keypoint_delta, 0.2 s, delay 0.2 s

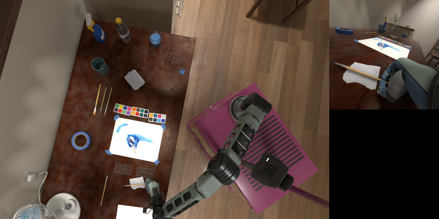R -114 1195 -338, -47 88 9, 1 -9 100, 0, tips 15 30 91, 17 43 92, 6 37 57, -8 35 51, -18 34 46. Camera 1196, 0 100 9, 100 0 0

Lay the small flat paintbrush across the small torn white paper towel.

R501463502501500496501499505t500496500i500504500m500500500r500500500l500500500
